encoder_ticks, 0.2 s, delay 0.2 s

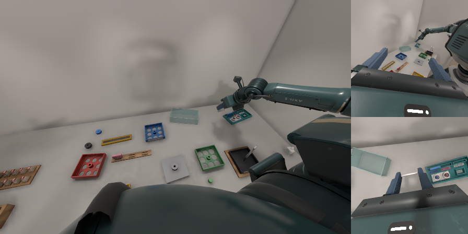R joints 91 94 -107 112 -114 45 32, 443 -471 121, 55 -4 -83, -7 -100 0, 43. L joints -9 42 47 115 -46 90 -53, 318 331 331, 32 -95 -7, -95 -32 -7, 110. Torso joints 384. Base. Head -25 45. Camera 103 -34 535, 64 -30 -71, -42 -91 0
3088,3117,826,3324,753,2561,2414,43,1942,2529,2585,3357,1522,3077,1444,110,384,0,0,2048,1763,2559

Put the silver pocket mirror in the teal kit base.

3132,3129,784,3105,1006,2512,2051,38,1942,2530,2585,3357,1522,3077,1445,110,384,0,0,2048,1764,2559
